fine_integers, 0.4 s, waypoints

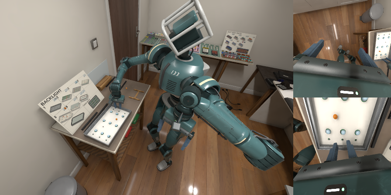R 397 -199 76, 1 -1 -100, 84 -54 1, 28. L 302 330 386, 22 10 -97, 38 -92 0, 110. Base. Camera 543 530 884, -35 -63 -69, -90 44 5
39723,-19941,7588,27517,14942,36,2779,30237,33039,38577,-30081,-6003,-3679,11000,0,0,0

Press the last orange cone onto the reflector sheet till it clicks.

31320,-34291,7592,27520,14963,-23,2779,30238,33043,38566,-30074,-6003,-3683,11000,-1,2,0
